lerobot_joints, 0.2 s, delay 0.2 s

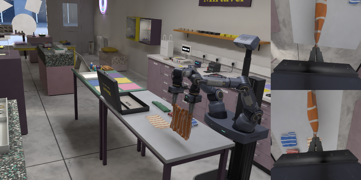R joints -6 49 41 50 -49 97 -55, 584 -72 1117, 7 0 -100, 100 0 7, 2. L joints -9 41 19 54 -33 90 -66, 585 129 1118, 7 0 -100, -100 0 -7, 2. Torso joints 518. Base. Camera 1660 1432 1774, -43 -85 -30, -90 43 4
{"right_j1.pos": -6.2, "right_j2.pos": 49.4, "right_j3.pos": 41.5, "right_j4.pos": 50.5, "right_j5.pos": -48.8, "right_j6.pos": 97.0, "right_j7.pos": -54.7, "right_grip.pos": 2, "left_j1.pos": -8.6, "left_j2.pos": 41.5, "left_j3.pos": 19.3, "left_j4.pos": 54.2, "left_j5.pos": -32.7, "left_j6.pos": 90.3, "left_j7.pos": -66.1, "left_grip.pos": 2, "t1.pos": 517.7, "forward.pos": 0.0, "left.pos": 0.0, "turn_left.pos": 0.0}

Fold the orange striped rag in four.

{"right_j1.pos": -6.1, "right_j2.pos": 49.4, "right_j3.pos": 41.5, "right_j4.pos": 50.5, "right_j5.pos": -48.8, "right_j6.pos": 97.0, "right_j7.pos": -54.7, "right_grip.pos": 3, "left_j1.pos": -8.6, "left_j2.pos": 41.5, "left_j3.pos": 19.3, "left_j4.pos": 54.2, "left_j5.pos": -32.7, "left_j6.pos": 90.3, "left_j7.pos": -66.0, "left_grip.pos": 0, "t1.pos": 517.7, "forward.pos": -0.1, "left.pos": 0.0, "turn_left.pos": 0.0}
